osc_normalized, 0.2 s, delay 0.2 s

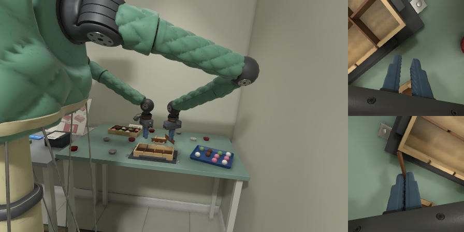R 638 -390 88, 6 2 -100, -71 70 -3, 2. L 634 -216 76, -2 0 -100, 71 70 -1, 16. Base. Camera -492 -586 541, 95 16 -26, 19 -98 9

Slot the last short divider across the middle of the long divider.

[-0.132, 0.024, -0.009, 0.014, -0.008, -0.223, 1.00, 0.121, -0.078, -0.005, 0.007, -0.005, -0.222, 0.71, 0.000, 0.000, 0.000]
